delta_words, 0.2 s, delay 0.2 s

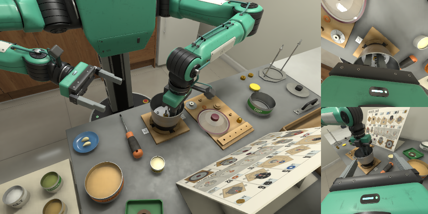R -128 367 382, 94 26 -23, -23 0 -97, 110. L 77 479 406, 0 100 0, -56 0 -83, 14. Base. Camera 550, 4 74 67, 100 -6 0

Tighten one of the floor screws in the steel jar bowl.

R right 0 L left 1 up 4 ccw 46
